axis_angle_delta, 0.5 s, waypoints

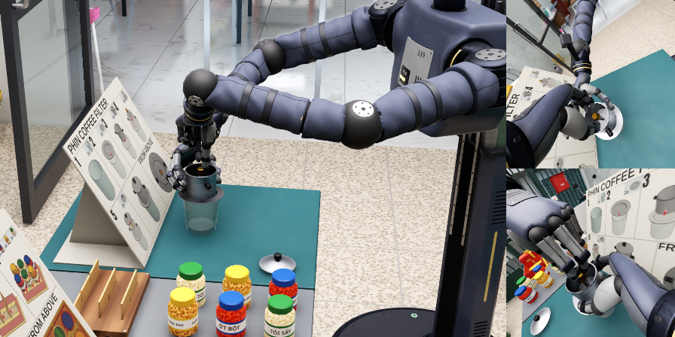R 641 35 115, -10 87 -48, 99 11 0, 64, tips 14 7 124, 24 86 126, 6 86 126, -10 43 56, -22 42 51. L 635 47 174, 0 3 -100, 14 99 3, 25, tips 15 -27 124, 24 -67 125, 6 -67 125, -10 -40 66, -22 -39 59. Base. Camera 1066 1636 929, -29 -86 -43, -95 31 2

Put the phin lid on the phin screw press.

right position: 0.0 -0.2 0.2; rotation: -0.75 -0.48 -0.45 0.1; gripper: 8.6; thumb: 0.1 -1.1 0.0; index: 0.0 1.0 0.0; middle: 0.0 1.1 0.0; ring: 0.0 -0.2 0.4; little: 0.0 -0.1 0.4
left position: -3.4 6.5 -0.3; rotation: -0.07 0.02 1.00 6.7; gripper: 2.6; thumb: 0.0 0.0 0.0; index: 0.0 0.0 0.0; middle: 0.0 0.0 0.0; ring: 0.0 0.0 0.0; little: 0.0 0.0 -0.1
base: 0.0 0.0 0.0
